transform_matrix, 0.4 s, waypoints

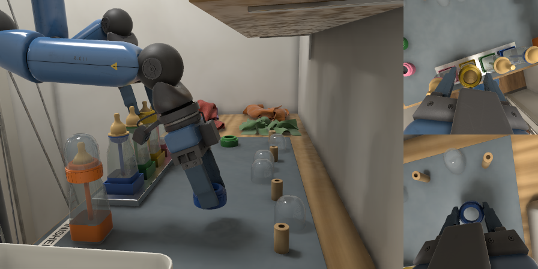R 614 -237 74, 34 -2 -94, -4 -100 0, 55. L 408 42 171, 30 -16 -94, -47 -88 0, 66. Base. Camera 700 -765 306, -18 95 -24, 98 17 -5
right matrix: 0.939 -0.036 0.342 0.614 -0.033 -0.999 -0.016 -0.237 0.343 0.003 -0.939 0.074; gripper: 0.055
left matrix: 0.828 -0.473 0.303 0.408 -0.445 -0.881 -0.159 0.042 0.342 -0.003 -0.940 0.171; gripper: 0.066
base: 0.000 0.000 0.000

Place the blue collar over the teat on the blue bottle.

right matrix: 0.938 0.065 0.340 0.546 0.060 -0.998 0.026 -0.200 0.341 -0.004 -0.940 0.138; gripper: 0.051
left matrix: 0.867 -0.391 0.310 0.414 -0.368 -0.920 -0.133 0.081 0.337 0.001 -0.942 0.209; gripper: 0.075
base: 0.001 0.000 0.000
